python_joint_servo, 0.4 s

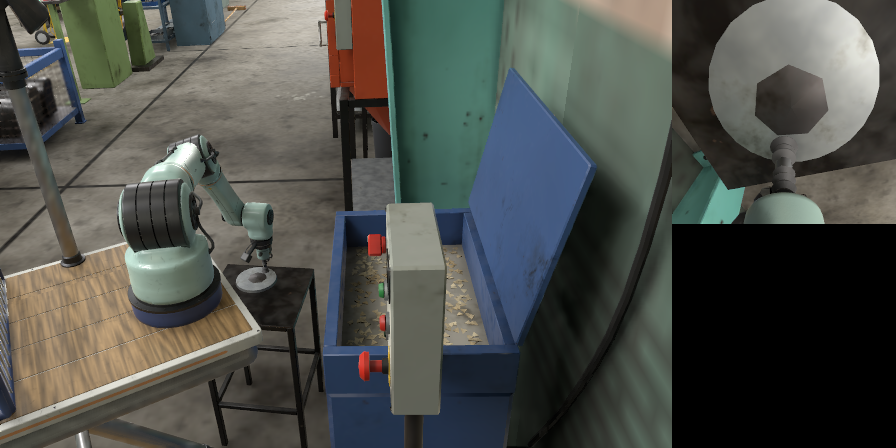R joints -68 94 -14 55 26 34 -3, 617 457 612, 0 0 -100, -77 64 0, 0. Camera 122 -1017 1637, 40 77 -49, 87 -48 -5
arm.servo_j([-1.190, 1.636, -0.241, 0.956, 0.445, 0.595, -0.046])
arm.gripper.move(0.000)

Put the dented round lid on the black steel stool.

arm.servo_j([-1.180, 1.721, -0.230, 0.847, 0.411, 0.605, -0.036])
